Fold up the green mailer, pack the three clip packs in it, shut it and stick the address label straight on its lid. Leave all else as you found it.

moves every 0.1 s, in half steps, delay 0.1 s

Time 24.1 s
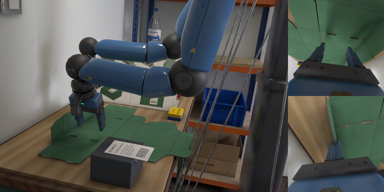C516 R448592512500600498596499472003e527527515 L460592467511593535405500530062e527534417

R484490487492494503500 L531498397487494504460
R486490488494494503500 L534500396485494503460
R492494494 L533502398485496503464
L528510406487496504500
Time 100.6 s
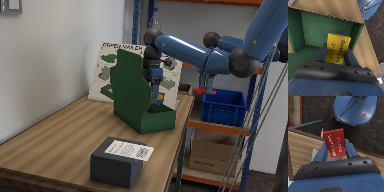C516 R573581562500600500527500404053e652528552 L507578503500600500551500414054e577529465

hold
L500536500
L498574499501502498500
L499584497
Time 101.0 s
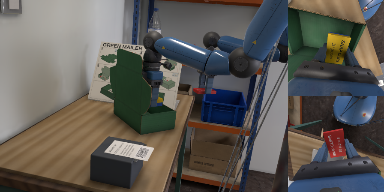C516 R573581562500600500527500404053e652528552 L507584503500600500551500414054e577530465

L498576499500500500500
L500564500
L500548500500500500515
L500526500
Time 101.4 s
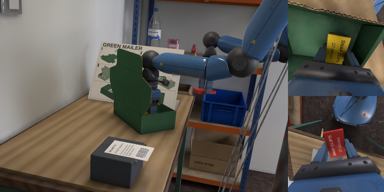C516 R573581562500600500527500404053e652528552 L507600503501600500550499414054e576529465

hold
hold
hold
hold
R496498495500498500500 L500492500
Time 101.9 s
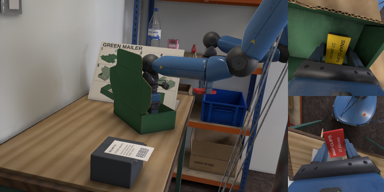C516 R573581562500600500527500404053e652528552 L507602503501600500550499414069e575529465

R469496468500496500500 L500456500
R442494438500494500500 L501418498499500502500
R430492426500494500500 L505408494500502504500
R429492425500494500500 L511414488500506504497
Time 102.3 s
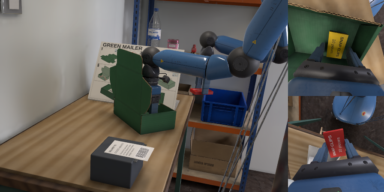C516 R566580555500600501529501404053e645530558 L507592503500600500550500414069e577530465

R428492427498494499500 L522424475499512511500
R427492428498494499500 L534436464496516516500
R422490437499492502500 L545446456496520521500
R417490451499490502500 L550452451497524523495
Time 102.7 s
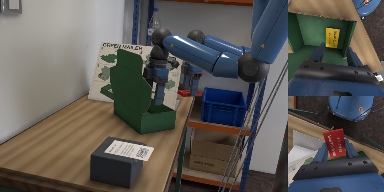C516 R550579539501600500533500406053e626535559 L511576498492600500543503410067e585532460

R408490468500488500500 L551456450496526525500
R401490478500486500500 L546462450497526523500
R400494480499488502500 L537480450496526521500
R401500478499490502500 L528500449496528516500
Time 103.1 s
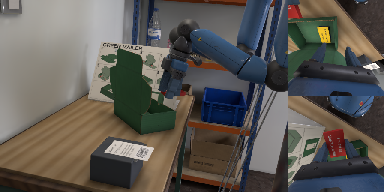C516 R530577531501600501542500409053e604534553 L522566487474597501524508403062e603535450

R400504475500492500500 L519518449498532512500
R401506474500492500500 L509530448499532511500
R401506474499492502500 L494524447499532511500
R407506475499494502500 L480512447498532512500
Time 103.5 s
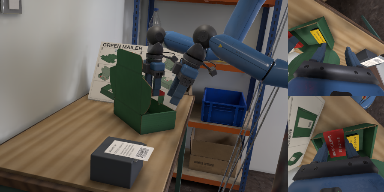C516 R508578526501600500548500412053e584529548 L526569476465593507501508400062e619534444

R443504484 L465496446498530517500
L453482447497528519500
L451474447497528519500
R502498501 L453474451497528519500
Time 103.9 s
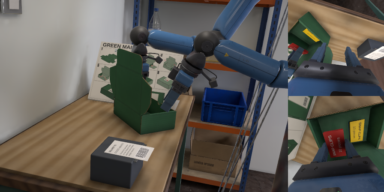C516 R495579522501600500550500414053e572523544 L520569465458590515480507402062e622533448

L471486469498518512500
R500500500 L489496490
hold
hold
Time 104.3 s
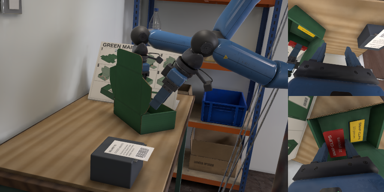C516 R495579523500600500550500414053e572523544 L512565457452585521464503407062e618534451

hold
hold
hold
R500498500
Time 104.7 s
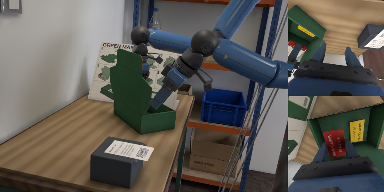C516 R495578523500600500550500414053e572523544 L512565457452585521464502407062e618534450

hold
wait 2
R501536503500498500500
R499574506
R499584506
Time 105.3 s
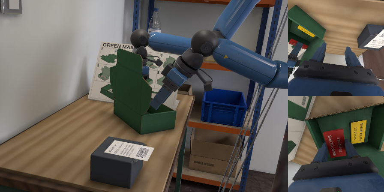C516 R495584523501600500551500414053e572523544 L512565457451585521464502407062e618534450

R497574505
R500562504
R502548501499500502515
R501526498
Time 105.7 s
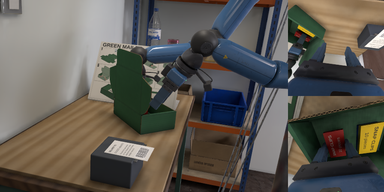C516 R495600524501600500551500414053e570522544 L512565457452585521464502407062e618534450

R500506500
hold
hold
hold
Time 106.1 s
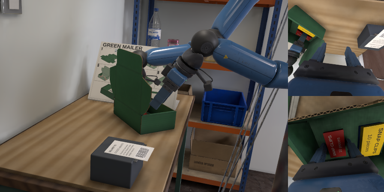C516 R495602524500600500551500414069e569521544 L512565457452585521464502407062e618534450

R500492500 L500498500502502501500
R500454500 L500498504504514505500
R500416500 L500498509504528509500
R502406505500496500500 L499498511505534512500
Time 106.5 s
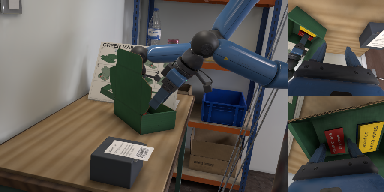C516 R494595524500600500551500414068e570522545 L512565458451583526457503410062e618534451

R502416514500490500497 L499498511505534512500
R497438528500480500500 L500498509505534512500
R496458538498472499500 L500498509505536512500
R494470546497468501500 L499498511506536510500
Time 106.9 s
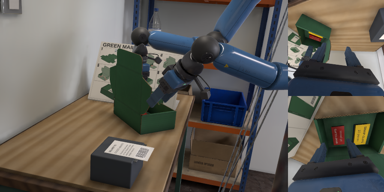C516 R494579528499600499560500420065e573524546 L512565460453578542435502424062e616534452

R494476551497464501496 L501498512506534510500
R490480549497462501500 L503498511505534512500
R486480545497464501500 L503498508505532512500
R474478541499464502500 L502498505503520506500
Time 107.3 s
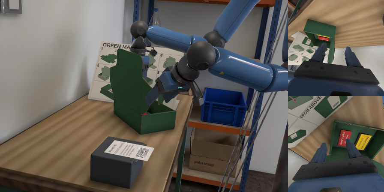C516 R493574539499600496580499440061e572524551 L512564463460572557417498444062e611535452

R462478534499464502500
R448478527496464503500
R437480521496464503500
R433480517496464503500
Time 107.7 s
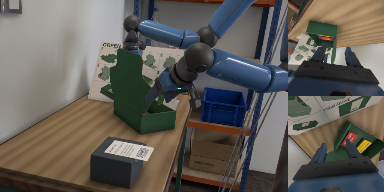C516 R483569546499600494593499464061e565520554 L512564463462570560414497449062e609535451

R434480511496464503500
R444484507497462501500 L500500500
R454488506498462504500
R467490503498464504500
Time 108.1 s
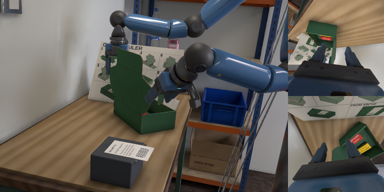C516 R470566549500600491600499492061e551508555 L512564463462571560414497449062e609535451

R478492500497464501500
R483494498497464501500
R486496497496464503500
R488498498498464504500
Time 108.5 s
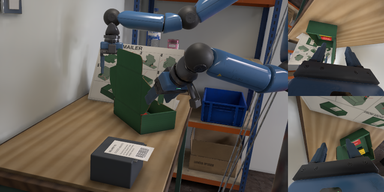C516 R465564549502599490598500520061e544500556 L512564463462571560414497449062e609535451

R489498499499464502500
R488496496497464501500
R490496497497466501500
R494498499499480502500
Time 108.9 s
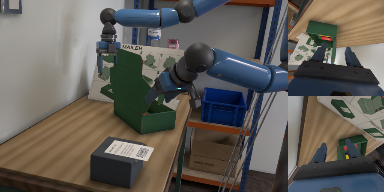C516 R462564548504599488589502546061e540494556 L512564463462571560414497449062e609535451

hold
hold
R500498500500500500500
hold
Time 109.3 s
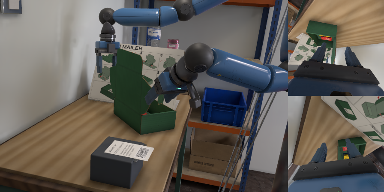C516 R462564548504599489586503551061e538492556 L512564463462571560414497449062e609535451

hold
R514496478501500498483 L485510519501500498484
R525492457502500496468 L473520540502500496468
R528490447502500496500 L468522549502500496500
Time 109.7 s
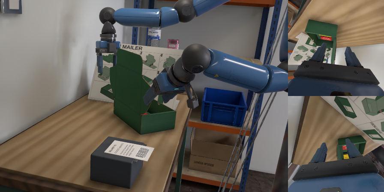C516 R463563545505599489586502551061e539493555 L510566466463571560414498449062e609535451

R525488452502500496500 L469520543502500496500
R516494470 L482512527
hold
hold
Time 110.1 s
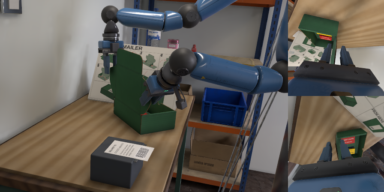C516 R467562536507599490586499551029e543498550 L505570474465571561414501449030e604535450

R501498503500500500470 L500500500500500500471
L500500500
hold
hold
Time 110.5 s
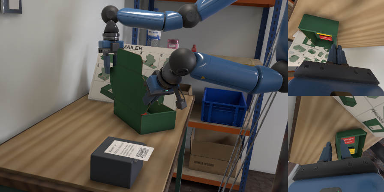C516 R467561537507599490586499551029e543498550 L505570474465571561414501449007e604535450

hold
hold
R502500501498502499500 L500500500500498500500
R503500506497516501500 L495498504499490502500
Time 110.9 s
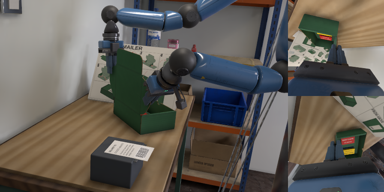C516 R467561537507599490586499551006e543498550 L505570474465571561414501449006e604535450

R504500513497530505500 L491500509497480505500
R505500516497534505500 L489500512498476508500
R507500517495536504500 L490500515498476508500
R506502514495536504500 L486500513499476506500
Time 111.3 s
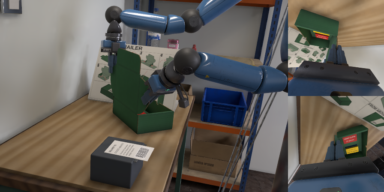C516 R468561539501599487595503532006e547503552 L503570475454570554422497437007e608535450

R507502513495536504500 L486500513499474506500
R505502512495536504500 L485502512498474508500
R506502510495536504500 L486504513498476508500
R509504509495536504500 L486504513500476509500
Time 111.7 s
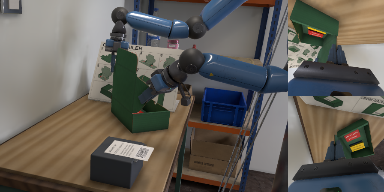C516 R469562543493599484600507504006e552509555 L500570478442568544435493424007e614535449

R507504508494536503500 L485504515501474507500
R507506508494536503500 L484506514501474507500
R505506507493536505500 L483506516501476507500
R506506505494536503500 L483506516501476507500
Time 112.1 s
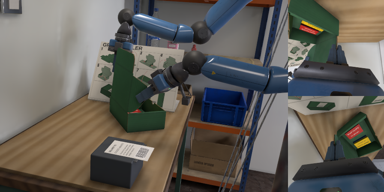C516 R471562545485597483597511477006e558515556 L497570481430564532451490413007e616534447

R504506505494536503500 L483508516501476507500
R503508504494536503500 L483508516501478507500
R504508502492536503500 L483508516503478508500
R504508502492536503500 L481508515503476508500
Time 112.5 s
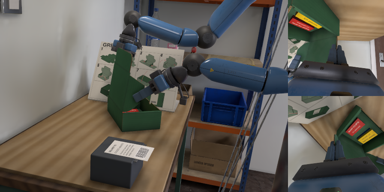C516 R472563546477596483586512451006e564519557 L494571484422559519468488406007e615534446

R504508502492536503500 L480510517503476506500
R504508500492534503500 L480510517503478506500
R503510499491534504500 L480510517503478506500
R501510498491536504500 L478510516505478507500
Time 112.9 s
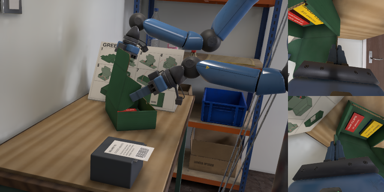C516 R474564547469594484570511429006e569522557 L491571487416554506486490401007e611535446

R499508497490536502500 L478510516505476507500
R499508497490534502500 L478510516506476505500
R497508496490534502500 L478510516506478505500
R497510496489534503500 L477510515507478508500
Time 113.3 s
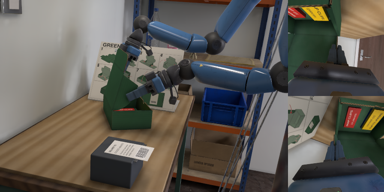C516 R474565546463592486548506413006e574525556 L487572490413548492505494400007e604535449

R497510494489534503500 L477510515507478508500
R497510494489534503500 L478510516507480508500
R499512497490530506500 L481512515506482510500
R504518500490518515500 L490516511502488517500
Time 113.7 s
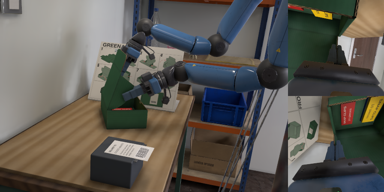C516 R474566545456589489524500403006e578527555 L483573493411542480522500402007e597535455

R511522501492506525500 L500520504496498525500
R515526506496494529500 L506522501490508528500
R514524507500488530500 L507520499487514525500
R509516505502490519500 L504514497491510513500
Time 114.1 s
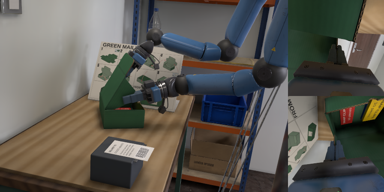C516 R476570546442580487521499402006e589531556 L483576494406526478523501403007e595534458

R502506501 L501508498
hold
hold
R500502500500500500514
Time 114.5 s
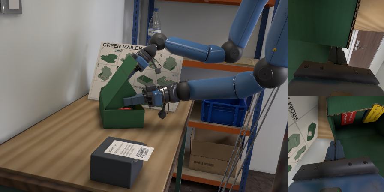C516 R477571547436575485525501403006e594533557 L484578494404519481519498402007e595534457

hold
hold
hold
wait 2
R502494501
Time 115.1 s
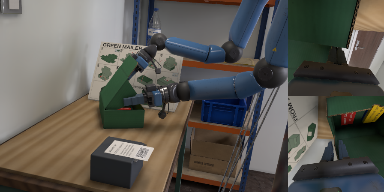C516 R477572547436575485525501403020e595533557 L484578494404519481519498402006e595534457

R524468506503498499500
R546444506506494501500
R544442498512486502503 L500502500500500500500
R533452488519478503504
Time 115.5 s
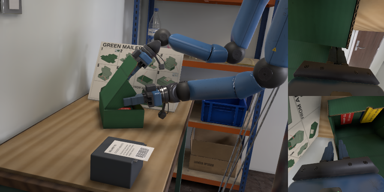C516 R482565547436575485527504404020e599534557 L484578494404519481519498402006e595534457

R525458482523472503500
R521462482524470501507
R521462482524472501500
R521460482523472503500
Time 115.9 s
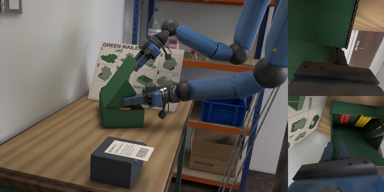C516 R489555544438577485545519413027e602534556 L484578494404519482518498402006e595534457

R518462482523472503503
R512464481521472502507
R504468479521470502500
R494472481524470501504
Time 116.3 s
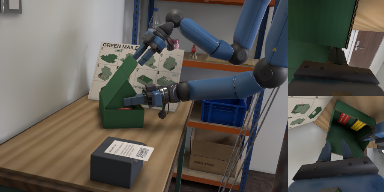C516 R493547540439578486561535429034e601534555 L484578494404519482518498402006e595534457

R485474481524470501500
R481476481521472502506
R476476481521472502500
R474476480521470502505
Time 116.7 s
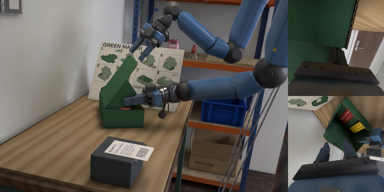C516 R490541536441580486574546452044e594532554 L484578494404519482518498402006e595534457

R472478481522470500500
R472478481522470500504
R474480480521470502500
R476484481520470501500
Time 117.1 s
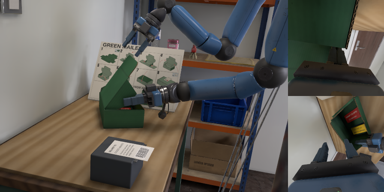C516 R484536532444582487582553478053e584529551 L484578494404519481518498402006e595534457

R482496479521470499500
R488510476521472499500
R499526477519474498500
R506538483515478497500
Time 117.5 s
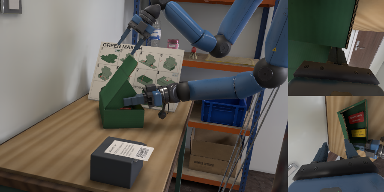C516 R480535527447584488584554506053e578527549 L484578494404519481518498402006e595534457

R514552494508488493500
R520564501504496488503
R512574502504500484500
R498578499505500478500
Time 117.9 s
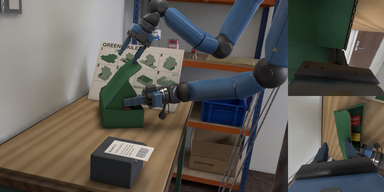C516 R483545525453587489585549519052e581528548 L484579494404519482518498402007e595534457

R482572495505500473500
R472562492507502470500
R474544493508502468500
R482528495508500468490
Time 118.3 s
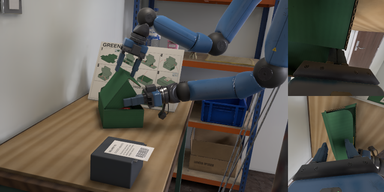C516 R480560524471596494593530521056e572523546 L484578494404519481519498402006e595534457

R492514498504500479500
R500506500501502494480
R505504503
R504502502
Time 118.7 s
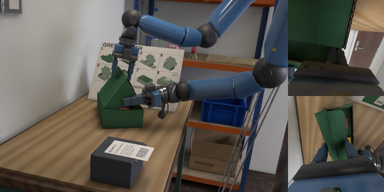C516 R478564524488599497597513522047e563517544 L483578494404519481519498402007e595534457

R504504500
hold
hold
L500500500500500500512
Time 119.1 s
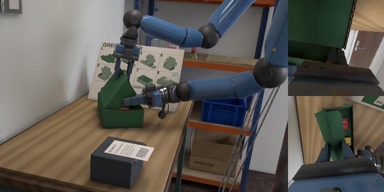C516 R479564524486599497597514522038e563518544 L484578494404519481519498402006e595534457

hold
hold
hold
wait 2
L507498499
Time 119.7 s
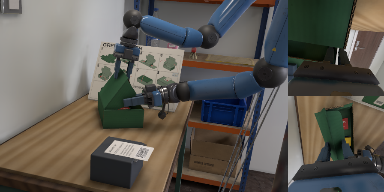C516 R479564524486599497597514522038e564518544 L484578494404519481519498402018e595534457

L541496503
L575492507
L585492497
R502506501499500502500 L581492479
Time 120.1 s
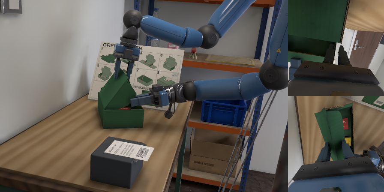C516 R479564524486599497597514522038e564518544 L492577495404519481519498402018e600535453

R508514502495500513500 L567488458
R518524505493502526500 L553478442
R522530505492502532500 L542458441
R521530504492500532500 L533444449
